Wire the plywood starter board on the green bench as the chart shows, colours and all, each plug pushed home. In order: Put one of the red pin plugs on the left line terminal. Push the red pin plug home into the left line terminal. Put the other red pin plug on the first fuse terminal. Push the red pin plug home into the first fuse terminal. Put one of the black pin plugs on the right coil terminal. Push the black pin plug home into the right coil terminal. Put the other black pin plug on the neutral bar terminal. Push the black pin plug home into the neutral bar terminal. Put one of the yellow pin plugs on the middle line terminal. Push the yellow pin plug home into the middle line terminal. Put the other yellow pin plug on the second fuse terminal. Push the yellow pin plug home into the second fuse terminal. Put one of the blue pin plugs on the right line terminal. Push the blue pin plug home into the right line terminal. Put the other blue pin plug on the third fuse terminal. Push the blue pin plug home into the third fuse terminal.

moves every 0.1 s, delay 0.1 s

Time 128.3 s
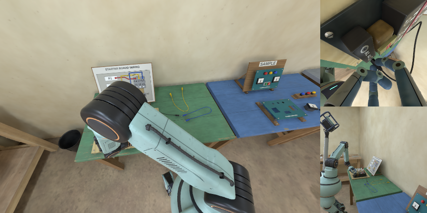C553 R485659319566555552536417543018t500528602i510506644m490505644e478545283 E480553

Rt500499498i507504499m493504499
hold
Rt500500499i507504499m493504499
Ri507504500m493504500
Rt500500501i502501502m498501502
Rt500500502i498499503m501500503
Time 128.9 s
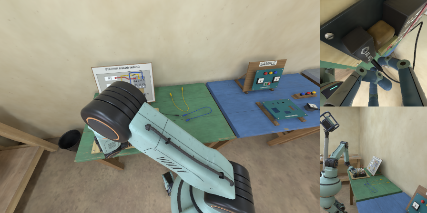C553 R485660319565555552536417543029t500528601i517510643m483509643e478545283 E480553

Ri496497502m504499502
Ri497498502m503499502
hold
hold
hold
R500495500
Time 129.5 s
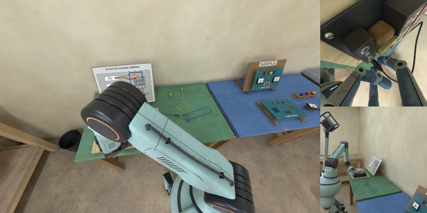C553 R485660319565555552536417543027t500528603i515509646m485509646e478545283 E480553

R501491501
R501490501
R501490501
hold
hold
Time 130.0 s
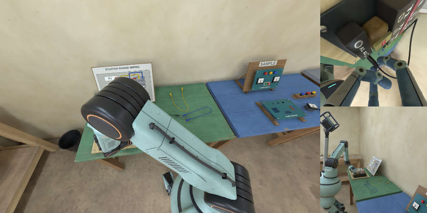C553 R485655319565555552536417543027t500528603i515509646m485509646e480542282 E480553

R500501500
hold
hold
hold
Ri493495501m508496501
Ri485491491m516491491
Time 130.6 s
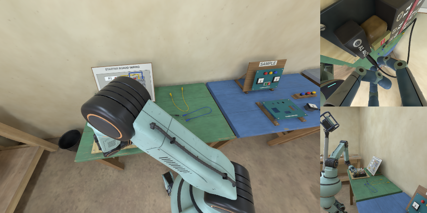C553 R485655319565555552536417543026t500528603i515509647m485509647e480541283 E480553

Ri484491491m516491491
Ri484491490m516491490
Ri484494490m516493490
Ri483495490m517495490
R499501499t500500499
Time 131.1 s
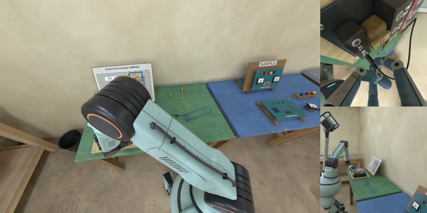C553 R485655319566555552536417543017t500528603i510503644m491503645e480541283 E480553

Rt500500498
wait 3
R500503500
R501505500
R500507500
R500509500
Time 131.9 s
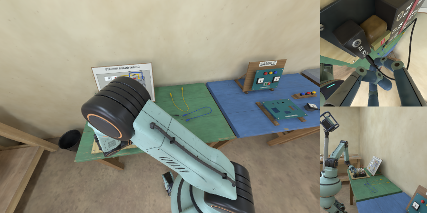C553 R485656320566555552536417543017t500528601i510505644m491504645e480542283 E480553

R500510500
R500510500
hold
hold
hold
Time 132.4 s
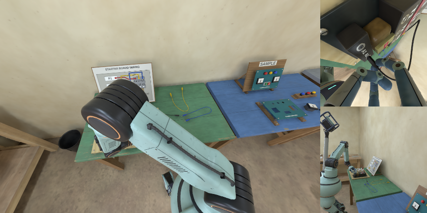C553 R485658319566555552536417543020t500528601i510508645m490508645e478544283 E480553

hold
R500502500
R500499500
R500498500
R500497500
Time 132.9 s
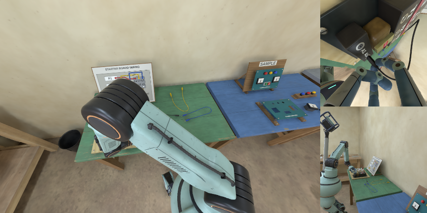C553 R485657319566555552536417543018t500528601i510507645m490506645e479543283 E480553

hold
R499499499
hold
hold
Rt500500499i501502498m499502498
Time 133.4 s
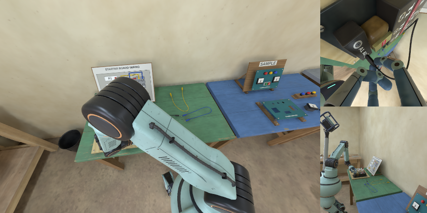C553 R486656320565555552536417543016t500528601i510503644m491503644e480542283 E480553

Ri507504499m493504499
Rt500500501i507505499m493505499
Ri508504499m493504499
Rt500500502i504503501m495504501
Ri500501503m499502503
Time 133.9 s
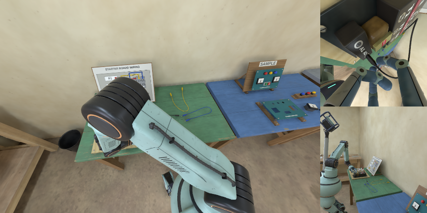C553 R485656319565555552536417543026t500528601i517507643m484507643e480542283 E480553

Rt500500501i496500503m502501503
Rt500500498i497500502
Ri497500501m502499501
Ri499500501
hold
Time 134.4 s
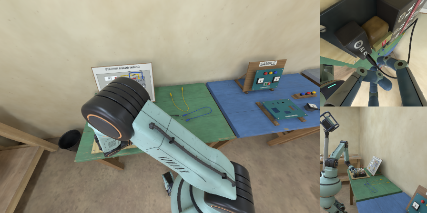C553 R485656319565555552536417543026t500528600i515509647m484508646e480542283 E480553

hold
R492492493t500500501
R484484487499499500500t500500502
R485479489497497499500t500500502
R491477494494495498500
R498480499491492497500t500500501
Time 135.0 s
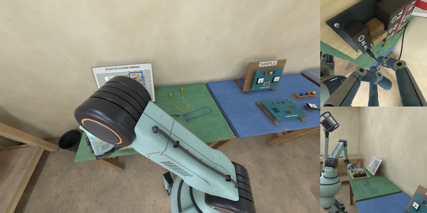C553 R480649315564556552534418547026t500528602i515509647m485508646e481539279 E480553

R503484503488490496500
R505488506487490496500
R506490507487490496500
R507490508487489496500
R508491510487489496500
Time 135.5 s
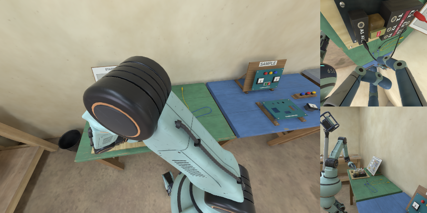C553 R482641318558565549515432571026t500528603i515509647m485508646e492527279 E480553

R509493511487489496500
R510494511486489496500
R510495512487489496500
R511496513487489495500
R512497513487489495500
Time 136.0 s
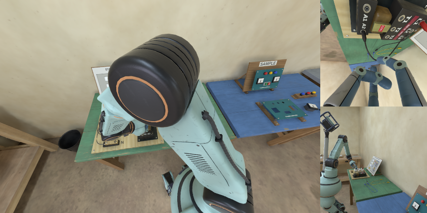C553 R487639323554571544496449586026t500528602i515509647m485508646e499523281 E480553

R512498514487489496500
R512500515487489496500
R513500515487489496500
R514501516487489496500
R514502516487489496500
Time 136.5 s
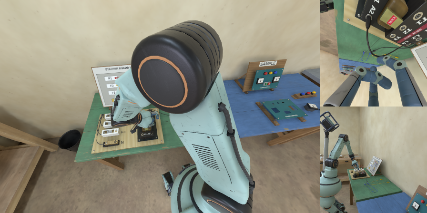C553 R494638331552577536474474593026t500528602i515509647m485508646e507520285 E480553

R514503516488489496500
R514504516488489496500
R514505516487489496500
R514506516487489496500
R514506516487489495500
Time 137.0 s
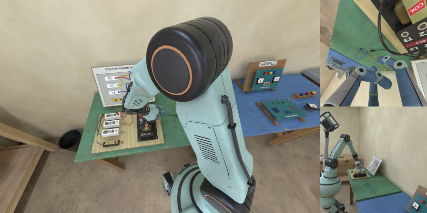C553 R502641341552581526452502588026t500528603i515509647m485508646e512521292 E480553

R514507516487489495500
R515508515487489496500
R514509515487489496500
R513510515487489496500
R513511515487489496500
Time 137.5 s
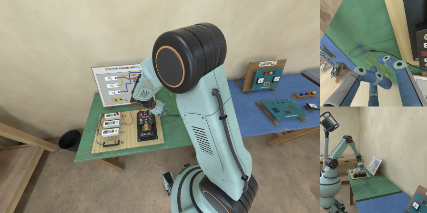C553 R509645348554582517438525574026t500528602i515509647m485508646e513524298 E480553

R513510514487489496500
R513511513488489496500
R512513512487488495500
R511513511487488495500
R510513511488489496500
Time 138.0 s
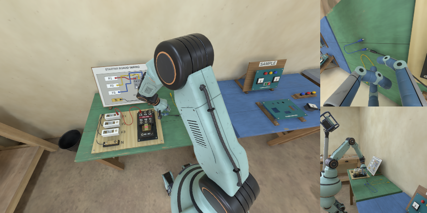C553 R516651355558581508427547550026t500528602i515509647m485508646e513531307 E480553

R510514510487489496500
R509515508487489496500
R509515507488489496500
R508515506487489496500
R506516505488489496500
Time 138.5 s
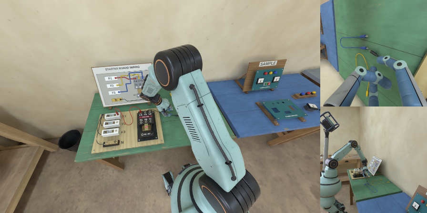C553 R522659359563578501424562520026t500528603i515509647m485508646e511540315 E480553

R506517504490491496500
R505516503493494497500
R503510501497497499500
R501504500499499500500
hold
